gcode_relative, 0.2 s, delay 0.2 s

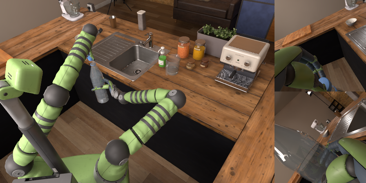R 622 -82 188, 22 97 -7, 98 -22 0, 72, tips 11 6 148, 22 92 144, 5 93 145. L 630 -103 418, 11 -6 -99, -64 -77 -2, 32, tips 15 -18 147, 23 -66 144, 6 -65 144. Camera -459 -363 1110, 73 0 -69, -8 -99 -8

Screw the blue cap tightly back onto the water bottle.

T1 G91 G1 X-0.4 Y0.0 Z0.1 A0.0 B0.0 C0.0 S56.7
T2 G91 G1 X-0.7 Y0.6 Z-8.0 A0.4 B0.7 C0.1 S17.5
